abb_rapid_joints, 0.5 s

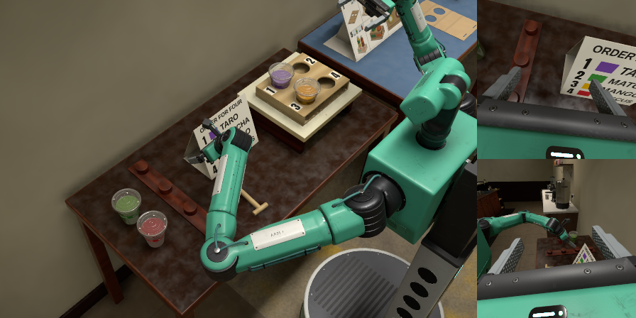R joints 64 49 -13 115 -54 65 -24, 464 -188 571, 12 99 -7, 98 -10 18, 110. L joints 70 61 -68 119 -134 76 61, 640 306 207, 69 4 -72, 5 -100 0, 110. Torso joints 609. Base. Camera -230 1053 1526, 44 -46 -77, -72 -69 0
T_ROB_R: MoveAbsJ [64.4,49.1,-13.1,115.0,-54.2,64.9,-24.4], vmax, fine, tool0;
T_ROB_R: g_MoveTo 110.0;
T_ROB_L: MoveAbsJ [70.1,60.9,-67.7,119.3,-134.1,75.8,60.6], vmax, fine, tool0;
T_ROB_L: g_MoveTo 110.0;
Set_torso [608.8];
Set_base [0.0,0.0,0.0];

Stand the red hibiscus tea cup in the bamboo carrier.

T_ROB_R: MoveAbsJ [64.2,49.1,-13.1,115.0,-54.2,64.9,-24.5], vmax, fine, tool0;
T_ROB_L: MoveAbsJ [65.1,75.8,-68.0,116.8,-132.1,61.9,56.2], vmax, fine, tool0;
